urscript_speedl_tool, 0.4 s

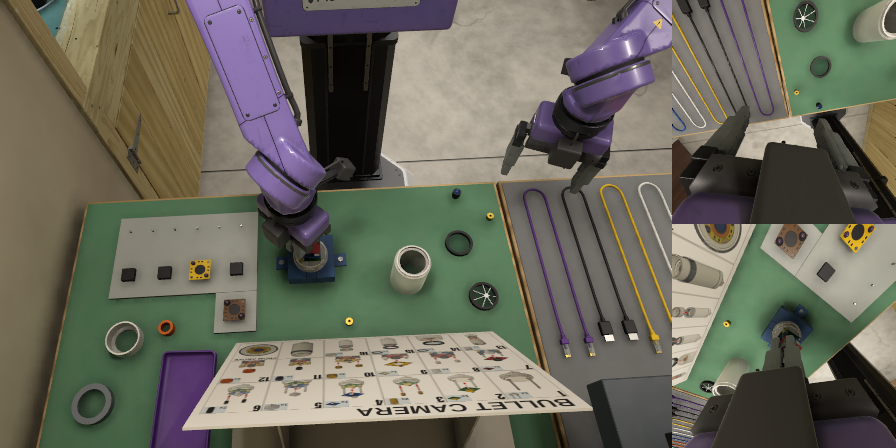R -59 687 322, 0 100 0, -75 0 66, 8. L 314 622 413, 0 100 0, -94 0 33, 94. Base. Camera 796, 0 89 46, 100 0 0

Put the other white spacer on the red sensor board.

speedl(in_tool([0.002, 0.002, 0.002, 0.00, 0.00, 0.00]), a=5) # right
rq_move(237) # right
speedl(in_tool([0.000, 0.000, 0.000, 0.00, 0.00, 0.00]), a=5) # left
rq_move(0) # left
set_base([0.000, 0.000, 0.000])
